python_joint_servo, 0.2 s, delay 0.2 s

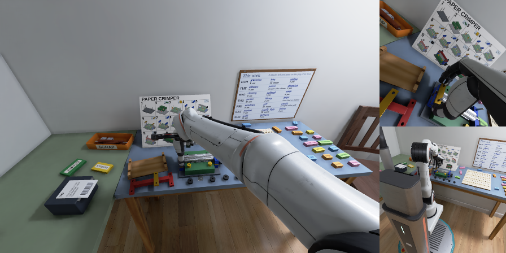R joints -17 -12 120 -26 43 15, 545 135 81, 0 1 -100, 100 1 0, 69, tips 21 20 177, 35 109 178, 9 111 178, -15 61 79, -31 60 72. Torso joints 290. Base. Camera 29 147 577, 84 -9 -54, -11 -99 0
arm.servo_j([-0.296, -0.205, 2.096, -0.456, 0.746, 0.256])
arm.gripper.move(0.069)
arm.move_thumb(0.021, 0.020, 0.177)
arm.move_index(0.035, 0.109, 0.178)
arm.move_middle(0.009, 0.111, 0.178)
arm.move_ring(-0.015, 0.061, 0.079)
arm.move_little(-0.031, 0.060, 0.072)
torso.move(0.290)
base.move(0.000, 0.000, 0.000)

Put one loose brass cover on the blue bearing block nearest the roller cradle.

arm.servo_j([-0.296, -0.209, 2.076, -0.455, 0.772, 0.238])
arm.gripper.move(0.084)
arm.move_thumb(0.021, 0.013, 0.177)
arm.move_index(0.034, 0.119, 0.178)
arm.move_middle(0.009, 0.119, 0.178)
arm.move_ring(-0.015, 0.059, 0.085)
arm.move_little(-0.031, 0.058, 0.077)
